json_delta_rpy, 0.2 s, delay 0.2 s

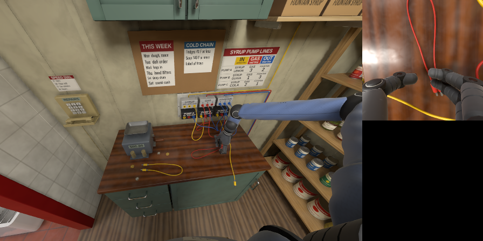R 667 -388 945, 1 10 -99, 99 -10 0, 26, tips 0 -22 159, 15 21 160, -15 31 172. Base. Camera 141 -20 1733, 75 -10 -65, -13 -99 0

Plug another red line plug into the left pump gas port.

{"arm": {"grip": 0.20, "middle": {"middle_x": 0.0, "middle_y": 4.0, "middle_z": 1.7}}}
